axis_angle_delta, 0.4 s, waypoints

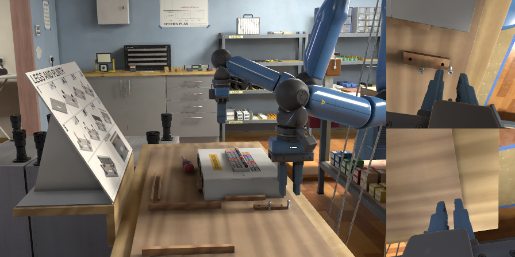R 471 -285 115, 0 0 -100, 0 -100 0, 14. L 378 337 62, 0 0 -100, -100 1 0, 23. Base. Camera 645 1301 414, -4 -98 -20, -100 5 -1

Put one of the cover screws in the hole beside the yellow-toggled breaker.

right position: 0.0 0.0 0.0; rotation: 0.78 -0.62 0.11 0.4
left position: 0.0 -0.2 -1.9; rotation: -0.74 -0.68 0.02 0.7
base: 0.0 0.0 0.0
